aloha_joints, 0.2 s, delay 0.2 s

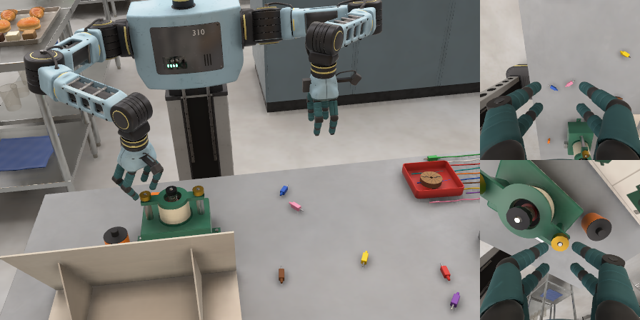R joints 97 27 -99 80 -81 95 -77, 506 -134 162, -13 -11 -99, 63 -78 0, 33, tips 18 -24 131, 19 25 131, -19 24 131, -19 -25 131. L joints 112 75 -99 114 -80 99 39, 414 326 236, 0 0 -100, 100 0 0, 54, tips 19 35 131, 19 -35 131, -19 -35 131, -19 34 131. Torso joints 685. Base. Camera 1477 76 885, -82 3 -57, 8 99 -6
[1.952, 1.314, -1.723, 1.996, -1.393, 1.727, 0.689, 0.48, 0.019, 0.035, 0.131, 0.019, -0.035, 0.131, -0.019, -0.035, 0.131, -0.019, 0.034, 0.131, 1.693, 0.473, -1.723, 1.404, -1.409, 1.657, -1.336, 0.30, 0.018, -0.024, 0.131, 0.019, 0.025, 0.131, -0.019, 0.024, 0.131, -0.019, -0.025, 0.131, 0.685, 0.000, 0.000, 0.000]

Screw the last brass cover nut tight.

[1.952, 1.314, -1.722, 1.996, -1.392, 1.727, 0.688, 0.49, 0.019, 0.035, 0.131, 0.019, -0.035, 0.131, -0.019, -0.035, 0.131, -0.019, 0.035, 0.131, 1.715, 0.490, -1.762, 1.500, -1.560, 1.583, -2.313, 0.29, 0.018, -0.024, 0.130, 0.019, 0.025, 0.131, -0.019, 0.024, 0.131, -0.019, -0.025, 0.131, 0.685, 0.000, 0.000, 0.000]
